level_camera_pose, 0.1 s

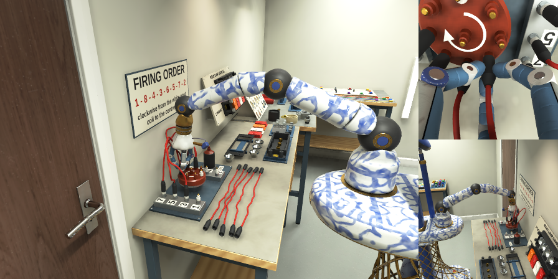R -123 500 965, -12 99 4, -73 -6 -69, 10, tips 0 -13 145, 10 8 144, -13 4 146. Base. Camera 623, -1 37 93, 100 3 0
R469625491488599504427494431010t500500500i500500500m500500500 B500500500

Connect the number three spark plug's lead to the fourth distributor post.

R469624491488599504427494432000t500514492i483488490m521491487
